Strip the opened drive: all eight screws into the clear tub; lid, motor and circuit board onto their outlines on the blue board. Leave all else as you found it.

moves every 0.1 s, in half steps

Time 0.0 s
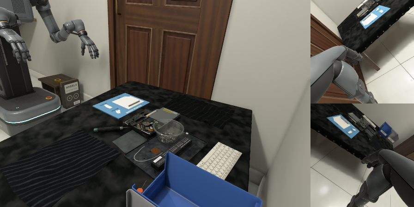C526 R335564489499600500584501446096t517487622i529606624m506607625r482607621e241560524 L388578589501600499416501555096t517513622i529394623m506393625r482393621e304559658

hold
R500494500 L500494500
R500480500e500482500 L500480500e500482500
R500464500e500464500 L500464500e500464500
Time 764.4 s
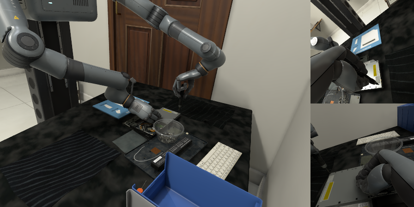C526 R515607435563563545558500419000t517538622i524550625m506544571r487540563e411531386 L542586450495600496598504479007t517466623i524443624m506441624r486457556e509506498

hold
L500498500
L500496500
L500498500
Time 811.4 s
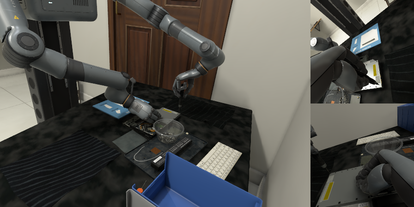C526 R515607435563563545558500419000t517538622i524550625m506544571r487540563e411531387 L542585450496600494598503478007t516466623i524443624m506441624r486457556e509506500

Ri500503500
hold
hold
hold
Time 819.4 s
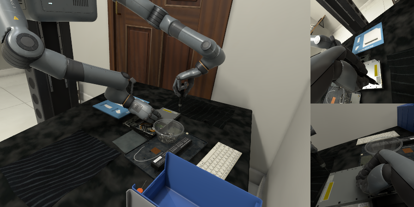C526 R514607435563563545558500419000t517538622i524550625m506544571r487540563e411531386 L542585450495600494599504485007t516466623i524443624m506441624r486457556e509506502

L500504500501514499500
L500504500
hold
L500502500
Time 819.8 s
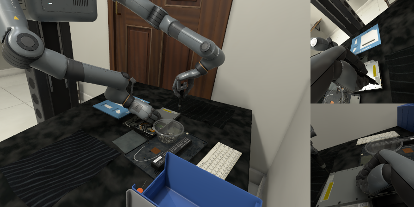C526 R515607435563563545558500419000t517538622i524550625m506544571r487540563e411531386 L542585450495600495598504479007t516466623i524443624m506441624r486457556e509506500

hold
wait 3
L500500497
hold
hold
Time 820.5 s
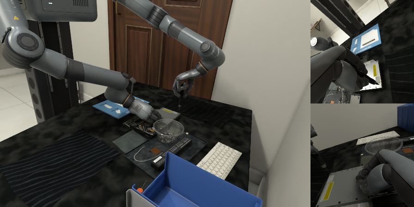C526 R515607435563563545558500419000t517538622i524550625m506544571r487540563e411531386 L542585450495600495598504479007t516466623i524443624m506441624r486457556e509506500

hold
L501498499
L500496497
L500498497
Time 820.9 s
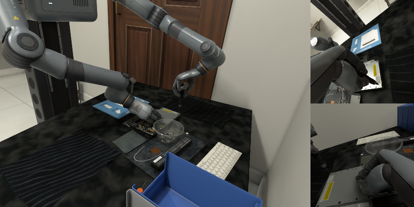C526 R515607435563563545558500419000t517538622i524550625m506544571r487540563e411531386 L542585450495600495598504479007t516466623i524443624m506441624r486457556e509506500

L500502500
L500504500
hold
hold
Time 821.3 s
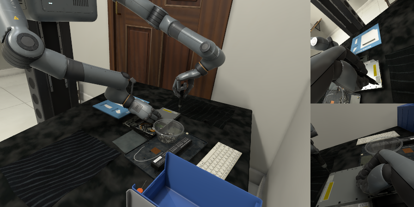C526 R515607435563563545558500419000t517538622i524550625m506544571r487540563e411531386 L542585450495600495598504479007t516466623i524443624m506441624r486457556e509506499

hold
hold
hold
hold
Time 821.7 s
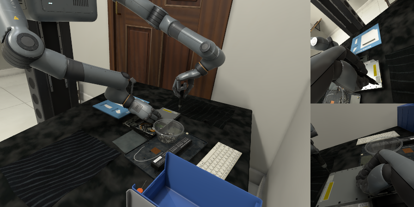C526 R515607435563563545558500419000t517538622i524550625m506544571r487540563e411531386 L542585450495600495598504479007t516466623i524443624m506441624r486457556e509506499

hold
hold
L501502501
hold
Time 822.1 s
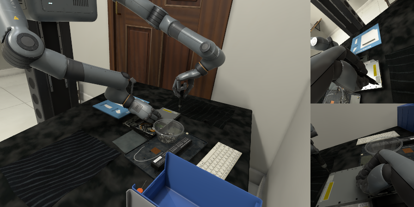C526 R515607435563563545558500419000t517538622i524550625m506544571r487540563e411531386 L542586450495600495598504479007t516466623i524443624m506441624r486457556e509506499

L500502500
hold
hold
hold
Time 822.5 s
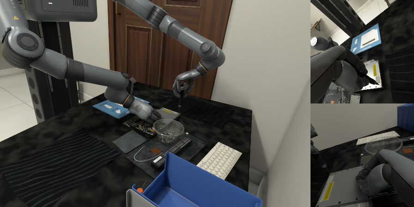C526 R515607435563563545558500419000t517538622i524550625m506544571r487540563e411531386 L542586450495600495598504479007t516466623i524443624m506441624r486457556e509506499

L500502500500480500500
L499502501500458500500e500500537
L497502503500428500500
L496500501500404500500
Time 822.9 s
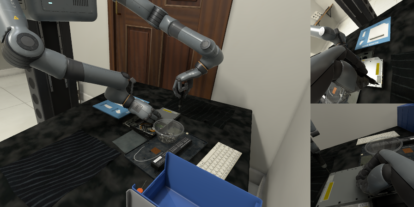C526 R515607435563563545558500419000t517538622i524550625m506544571r487540563e411531386 L542586450497600494600503509007t516466623i524443624m506441624r486457556e509507507

L496500501500394500500
Ri500502500 L496500499500390500500e467502616
Ri500502500 L496500496500388500500
L494500494499392499500
